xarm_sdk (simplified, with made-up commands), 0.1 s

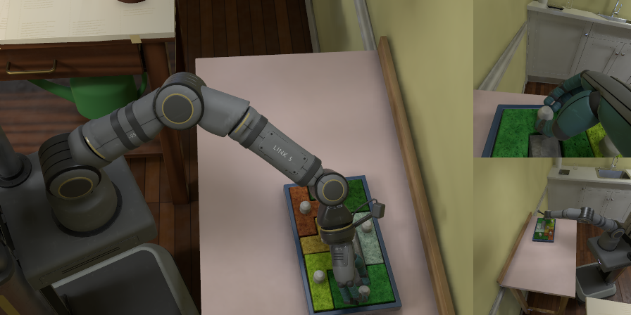R 475 -428 51, 38 -42 -82, -73 -69 2, 23, tips 12 22 104, 18 57 105, 3 57 105. Base. Camera 64 -725 1215, 24 49 -84, 89 -45 -1
arm.set_servo_cartesian([474.6, -427.8, 50.9, 178.5, -34.4, -45.7])
arm.set_gripper_position(239)
arm.move_thumb(11.9, 21.6, 104.1)
arm.move_index(18.0, 56.7, 105.1)
arm.move_middle(3.1, 56.9, 105.4)
base.move(0.0, 0.0, 0.0)

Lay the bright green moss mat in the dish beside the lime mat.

arm.set_servo_cartesian([474.6, -427.7, 69.4, 178.5, -34.4, -45.7])
arm.set_gripper_position(306)
arm.move_thumb(13.0, 16.9, 104.1)
arm.move_index(18.0, 61.4, 105.1)
arm.move_middle(3.1, 62.1, 105.4)
base.move(-0.1, 0.0, 0.0)
